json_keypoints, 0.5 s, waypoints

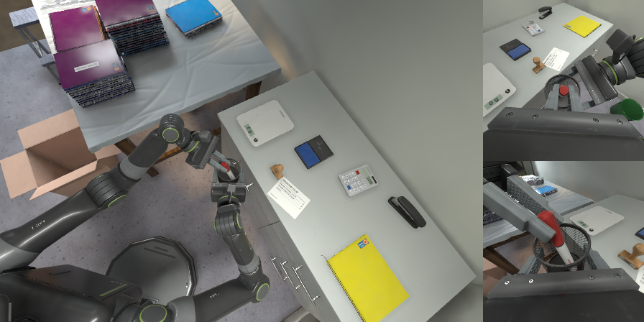R 576 -295 125, 86 24 -44, 27 -96 0, 79. L 571 -282 192, -10 -77 -63, -99 13 0, 17. Camera 350 -348 887, 34 2 -94, 27 -96 7
{"right": {"points": [472.2, -324.1, 177.7, 562.3, -247.1, 124.7, 589.4, -342.3, 124.9]}, "left": {"points": [582.4, -188.8, 266.8, 552.5, -279.3, 191.6, 588.7, -283.9, 191.7]}}

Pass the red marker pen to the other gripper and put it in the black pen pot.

{"right": {"points": [472.2, -324.2, 177.8, 564.1, -253.4, 124.8, 587.6, -336.2, 125.0]}, "left": {"points": [582.3, -188.7, 267.1, 539.9, -277.6, 191.9, 601.2, -285.5, 192.0]}}
